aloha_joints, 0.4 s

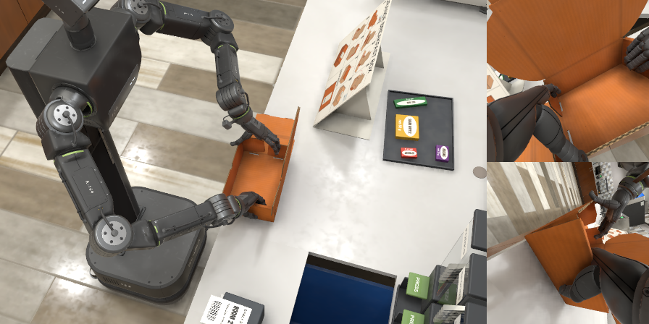R joints 54 44 -80 91 81 -31 -66, 542 -113 913, 48 2 -88, -6 100 0, 5, tips 10 29 104, 17 46 105, 4 48 103, -10 51 101, -23 48 92. L joints 46 41 -71 114 28 -72 84, 480 85 948, -7 -27 -96, -99 -12 11, 81, tips 16 31 89, 18 -110 90, 3 -111 90, -12 -112 87, -26 -105 70. Torso joints 841. Base. Camera 789 -849 2323, -20 53 -83, 95 30 -3
[0.799, 0.712, -1.240, 1.989, 0.489, -1.253, 1.461, 1.00, 0.016, 0.031, 0.089, 0.018, -0.110, 0.090, 0.003, -0.111, 0.090, -0.012, -0.112, 0.087, -0.026, -0.105, 0.070, 0.940, 0.771, -1.398, 1.590, 1.412, -0.549, -1.156, 0.07, 0.010, 0.029, 0.104, 0.017, 0.046, 0.105, 0.004, 0.048, 0.103, -0.010, 0.051, 0.101, -0.023, 0.048, 0.092, 0.841, 0.000, 0.000, 0.000]

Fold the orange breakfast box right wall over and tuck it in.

[0.788, 0.715, -1.243, 1.991, 0.462, -1.232, 1.468, 1.00, 0.012, 0.029, 0.090, 0.018, -0.110, 0.090, -0.009, -0.113, 0.088, 0.010, -0.102, 0.089, -0.025, -0.106, 0.069, 0.927, 0.784, -1.396, 1.604, 1.415, -0.525, -1.183, 0.10, 0.010, 0.028, 0.104, 0.017, 0.048, 0.105, 0.004, 0.050, 0.103, -0.010, 0.053, 0.101, -0.023, 0.050, 0.092, 0.840, 0.000, 0.000, 0.000]
